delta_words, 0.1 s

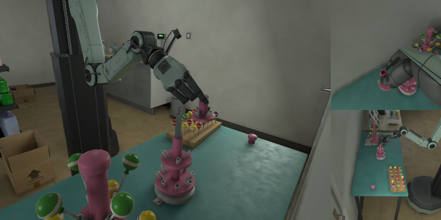R 114 157 537, 73 69 4, 3 2 -100, 10, tips 19 34 149, 22 73 150, 8 53 77, -14 50 69. Base. Camera 418, 1 35 94, 100 -3 0

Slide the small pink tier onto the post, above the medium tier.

R left 23 up 44 near 27 tipnear 1 ccw 4 close 10t502515496i502485495m500500499r500501499
